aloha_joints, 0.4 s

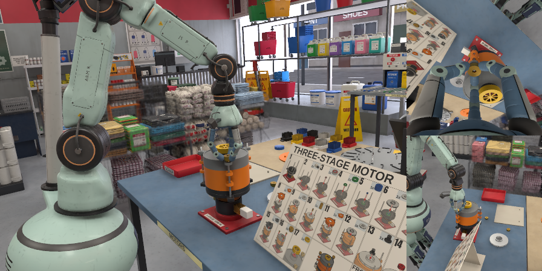R joints 26 2 119 4 51 -121, 330 -161 1043, 0 0 -100, -3 100 0, 19, tips 0 -18 146, 16 9 146, -15 9 146. Torso joints 273. Base. Camera -186 -898 1327, 50 83 -24, 85 -53 -8
[0.456, 0.039, 2.083, 0.077, 0.899, -2.105, 0.14, 0.000, -0.018, 0.146, 0.016, 0.009, 0.146, -0.015, 0.009, 0.146, 0.273, 0.000, 0.000, 0.000]

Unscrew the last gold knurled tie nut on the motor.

[0.455, 0.038, 2.082, 0.075, 0.901, -2.698, 0.15, 0.000, -0.020, 0.146, 0.018, 0.009, 0.146, -0.017, 0.010, 0.146, 0.273, 0.000, 0.000, 0.000]
